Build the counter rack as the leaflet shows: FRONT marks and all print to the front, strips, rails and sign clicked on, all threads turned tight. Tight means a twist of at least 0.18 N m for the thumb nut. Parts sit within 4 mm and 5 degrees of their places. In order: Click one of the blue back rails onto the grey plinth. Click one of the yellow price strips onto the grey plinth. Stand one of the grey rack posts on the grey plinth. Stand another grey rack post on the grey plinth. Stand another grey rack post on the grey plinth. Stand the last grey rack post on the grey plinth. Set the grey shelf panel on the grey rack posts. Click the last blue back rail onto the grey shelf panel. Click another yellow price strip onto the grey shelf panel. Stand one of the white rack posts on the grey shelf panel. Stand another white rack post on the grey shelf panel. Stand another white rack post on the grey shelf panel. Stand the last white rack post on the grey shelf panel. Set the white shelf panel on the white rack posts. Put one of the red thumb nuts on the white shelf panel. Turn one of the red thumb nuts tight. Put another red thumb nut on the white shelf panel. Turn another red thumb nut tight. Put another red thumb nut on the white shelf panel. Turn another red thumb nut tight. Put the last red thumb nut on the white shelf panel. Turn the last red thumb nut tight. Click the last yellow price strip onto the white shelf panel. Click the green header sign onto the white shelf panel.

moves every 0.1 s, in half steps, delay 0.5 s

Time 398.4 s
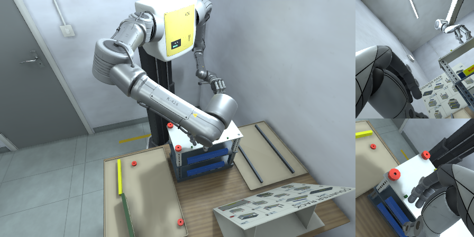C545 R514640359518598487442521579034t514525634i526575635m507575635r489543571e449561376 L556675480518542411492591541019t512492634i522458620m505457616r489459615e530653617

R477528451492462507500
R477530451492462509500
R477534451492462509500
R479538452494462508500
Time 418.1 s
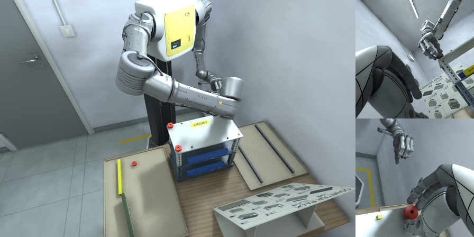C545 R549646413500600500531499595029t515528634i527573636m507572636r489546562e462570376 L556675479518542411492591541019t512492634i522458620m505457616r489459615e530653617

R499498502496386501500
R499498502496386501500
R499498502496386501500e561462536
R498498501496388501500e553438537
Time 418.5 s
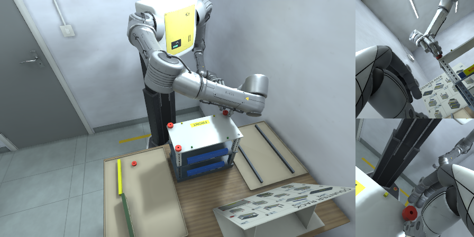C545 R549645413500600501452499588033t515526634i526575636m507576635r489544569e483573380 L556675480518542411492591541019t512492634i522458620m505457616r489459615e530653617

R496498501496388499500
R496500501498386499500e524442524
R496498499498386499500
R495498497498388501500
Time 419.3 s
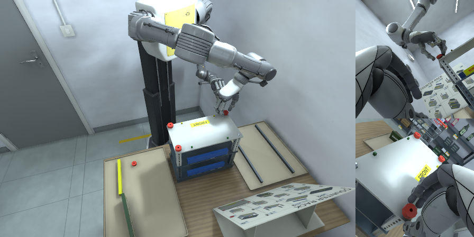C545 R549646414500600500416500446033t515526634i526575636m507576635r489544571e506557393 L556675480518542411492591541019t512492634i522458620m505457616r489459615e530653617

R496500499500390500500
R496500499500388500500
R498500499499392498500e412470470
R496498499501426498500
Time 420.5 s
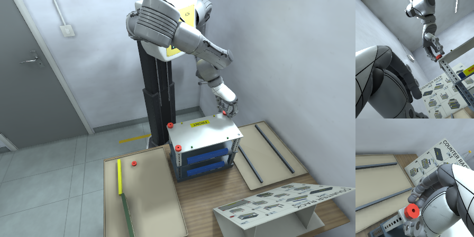C545 R549647414501600500577499436033t515526634i526575636m507575635r489544571e481539385 L556675480518542411492591541019t512492634i522458620m505457616r489459615e530653617

Rt500503501
Rt500500501m500499500
Rt501508498i499494498m500496498r500500499
Rt502519493i498489496m500491496r500500497
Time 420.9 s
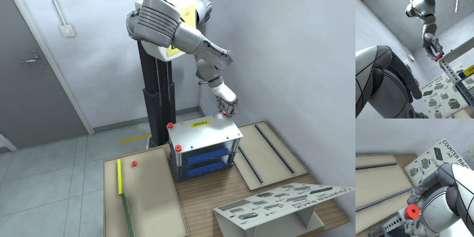C545 R549647413501600500576499435025t515530634i526570636m507571635r489544571e481539385 L556675480518542411492591541019t512492634i522458620m505457616r489459615e530653617

Rt502520493m500490496
R498498501500502500500t501517495r500500497
R498498501500512500500t501514496i499491498m499492497r500500497
R499498502500524500500t501515496r500500497
R499498502500552500500t501515496i499492498r500500497
R499498502500582500500t501513496i498493498m500493498r500501497e566522520
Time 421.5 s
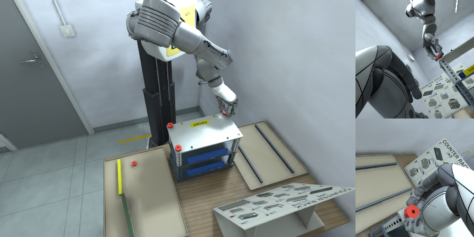C545 R549647413501600500576499435019t516532634i526566635m507568635r489544570e481539385 L556675480518542411492591541019t512492634i522458620m505457616r489459615e530653617

R499500502501602502500t501513496r500501497
R499500504499606502500t501513496r500501497
R499498504499606502500t501513496
R499498502500606500500t500512497i499494498m500494498r500501498e552540522
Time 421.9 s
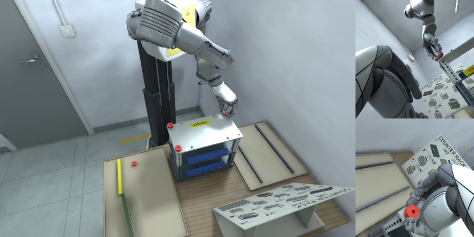C545 R549647413501600500570500429018t516533634i526566635m506568635r489544566e483540386 L556675480518542411492591541019t512492634i522458620m505457616r489459615e530653617

R499500502500606500500t500512497
R499500502500606500500t500511497r500501499
R499500502500606500500t500511497i499495499
R498500501500606500500t500511497m500495498
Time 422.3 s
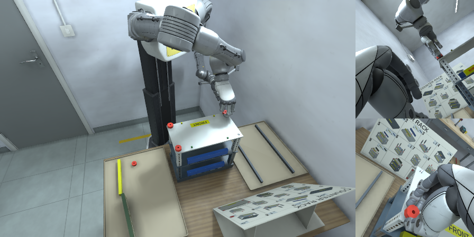C545 R549647413501600500511500401019t516532634i526566635m507568635r489545562e497546390 L556675480518542411492591541019t512492634i522458620m505457616r489459615e530653617

R498500501502606499500t500511497e504524499
R500500500502606499500t500510497
R500498500500606500500t500509497e483526486
R498500501502606499500t500508498i499495498
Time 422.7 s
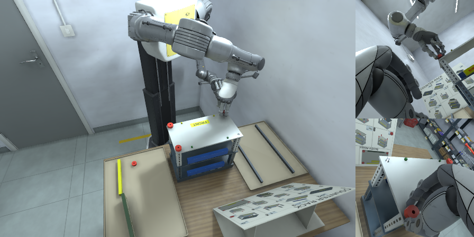C545 R549647414500600499439500421019t516532634i526566635m507568635r489546560e505555393 L556675480518542411492591541019t512492634i522458620m505457616r489459615e530653617

R498500501501604498500t500510498
R498498499501604498500t500513497i499493498m499493498
R498498499500606500500t501516495i499492498m499492497
R498500501500606500500t501515496i499493498
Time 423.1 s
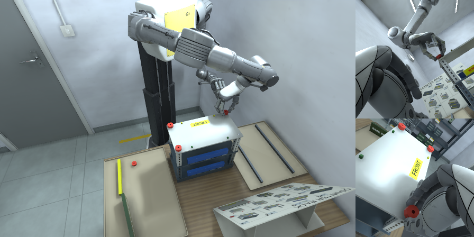C545 R549647414500600499401500485019t516532634i526566636m507568635r489546560e506561392 L556675480518542411492591541019t512492634i522458620m505457616r489459615e530653617

R498500501501604498500t500512496i498494498m500494497
R498498499501604498500t500510497i498495498m500495498
R498498499499606498500t500510497
R498498501499606498500t500512497m500494498
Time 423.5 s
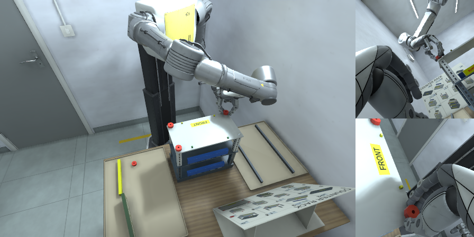C545 R549647414499600500419500558019t516532634i526566635m507568635r489546560e496567387 L556675480518542411492591541019t512492634i522458620m505457616r489459615e530653617

R496500501499606498500t501516495i499492498m500492497
R496500501499604498500t501518495
R496498501499604496500t501517495
R496498501499600496500t500516495
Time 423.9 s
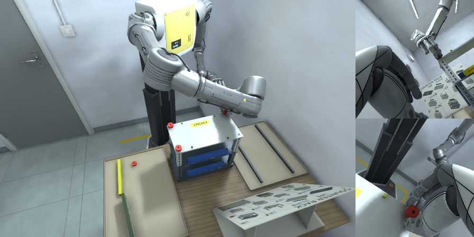C545 R549647413499600500482500598019t516532634i526566635m507568635r489546560e479570379 L556675480518542411492591541019t512492634i522458620m505457616r489459615e530653617

R497498503501568496500t500514496i498493498m499493497
Rt500513497i498494498
Rt500512497m500494498
R499498502498500501500t500512497
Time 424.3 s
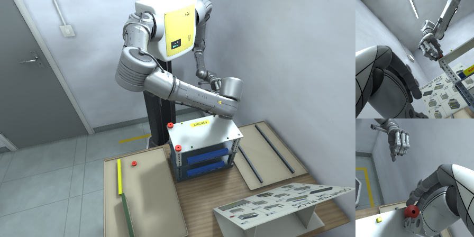C545 R549647413498600500555501583018t516532634i526565635m507568635r489546560e461566376 L556675480518542411492591541019t512492634i522458620m505457616r489459615e530653617

Rt500511497i499495498m500495498
Rt500510497
Rt499506498i500497499m500497499
Rt499508498m500496499
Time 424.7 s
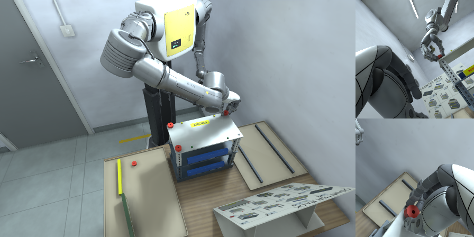C545 R549647413501600501588499547018t516532634i526566636m506568635r489546560e457555377 L556675480518542411492591541019t512492634i522458620m505457616r489459615e530653617

R498498501500498500500t500505499i500498500m500498499
R498496501500496500500t500501500i499500500m500499500
R499496502500490500500t500499500i499500500m500500499
R499496502500474500500i499500500m500501500
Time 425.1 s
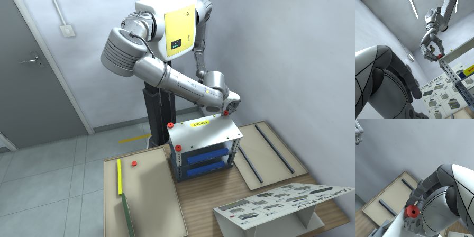C545 R549647413500600501588500547019t515532634i526566635m507568635r489546560e457555377 L556675480518542411492591541019t512492634i522458620m505457616r489459615e530653617

R499496502500450500500i500501500
R500496500500420500500t500499500m500501500
R501496502500398500500t499496500i500504499m500504500
R501496504500388500500t499495500i500508499m500506500r500498504e581536507
R501496504500388500500t500497500i500508499r500499506
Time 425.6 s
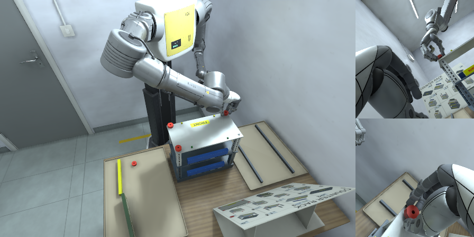C545 R549647413500600501587500550021t515530634i526567636m507569636r489546560e457556376 L556675480518542411492591541019t512492634i522458620m505457616r489459615e530653617

R504496505498388501500i500504500r500499507
R502498506498388501500r500499506
R499496504497388503500r500499505
R499496502497388503500i500499500
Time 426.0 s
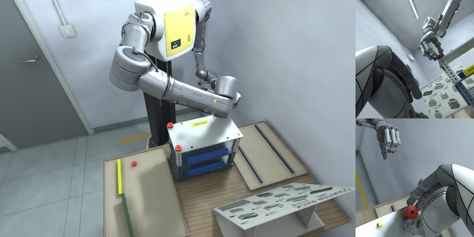C545 R549646413500600500550500587025t515529634i526570636m507570635r489546560e461568376 L556675480518542411492591541019t512492634i522458620m505457616r489459615e530653617

R499498502496388501500
R499500502496388501500e577474540
R497498503496388501500
R497496503496386501500
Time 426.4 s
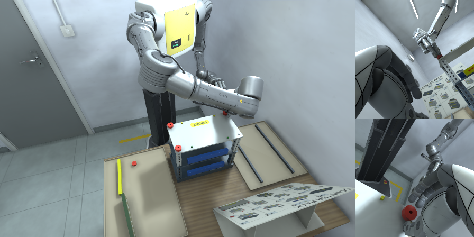C545 R550646413501600501471499596034t514526634i526576635m507575635r489544568e481571380 L556675480518542411492591541019t512492634i522458620m505457616r489459615e530652617

R498496501496388501500
R498498499496388499500
R496500499498388499500e518452520
R496500499498388499500
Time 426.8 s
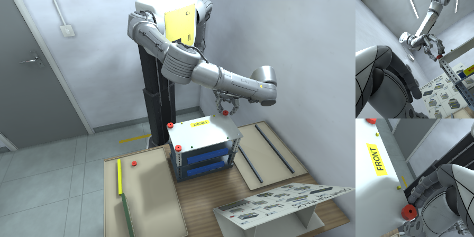C545 R550646414501600501411500545034t514526634i526575635m507575635r489544571e498568387 L556675480518542411492591541019t512492634i522458620m505457616r489459615e530653617

R496500499498388501500
R496500499498388501500
R496500499499388498500
R496500499499388498500
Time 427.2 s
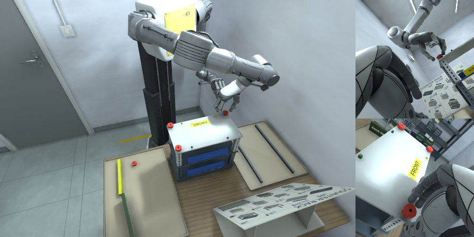C545 R549646414500600501406500466034t514526634i526575635m507575635r489544571e505560392 L556675480518542411492591541019t512492634i522458620m505457616r489459615e530653617

R496500499500390500500e444458479
R498500499500390500500
R498500499499390498500
R496500499501406498500
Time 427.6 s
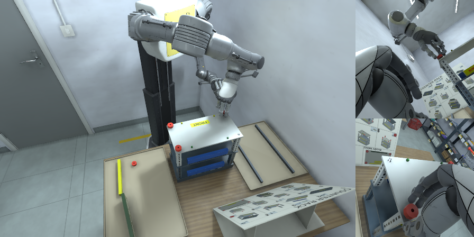C545 R549646414500600500460500408034t514526634i526575635m507575635r489544571e504551393 L556675480518542411492591541019t512492634i522458620m505457616r489459615e530653617

R496498499501446498500e452484487
hold
hold
hold
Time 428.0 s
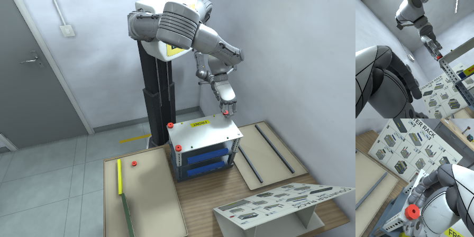C545 R549647414499600500540500408034t514526634i526575635m507575635r489544571e492542389 L556675480518542411492591541019t512492634i522458620m505457616r489459615e530653617

R499498502t500503500i500499500m500497500
Rt501505500i500496500m500495500
Rm500495500
Rt501504500i500496500m500495500
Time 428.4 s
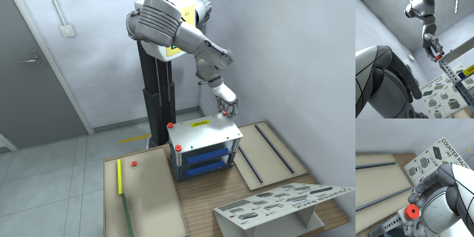C545 R549647413500600500575499434034t514526634i526575635m507575635r489544571e482539386 L556675480518542411492591541019t512492634i522458620m505457616r489459615e530653617

Rt501504500i500496500m500496500
Ri500496500
Rt500505499i499499500m500497499
Rt501512497i499496499m500493497r500500497
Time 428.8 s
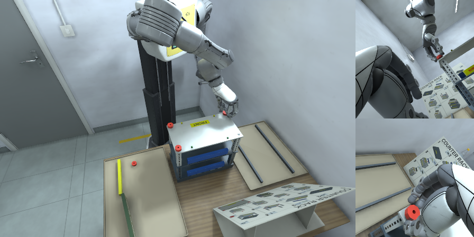C545 R549647413501600500575500434029t515528634i526574635m507573636r489544571e482539386 L556675480518542411492591541019t512492634i522458620m505457616r489459615e530653617

Rt501518494i499494498m499491496
Rt501518494i499493498m499491496r500500497
Rt501518494i499491497m499489496r500500497
Rt501518494m500489496r500500497
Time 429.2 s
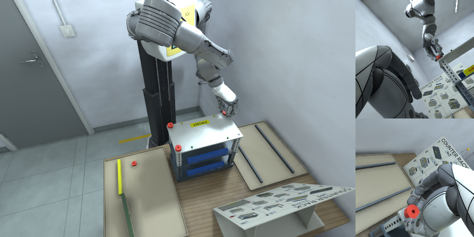C545 R549647413501600500575500434021t515532634i526569635m507569636r489544571e482539386 L556675480518542411492591541019t512492634i522458620m505457616r489459615e530653617

R498498501500506500500t501518494r500500497
R498498501500518500500t501518494m500490496r500501497
R499498502500538500500t501517495r500501497
R499498502500572500500t501516495i499492498m500491496r500501497
R501500504501600502500t501517495r500501498e578530525
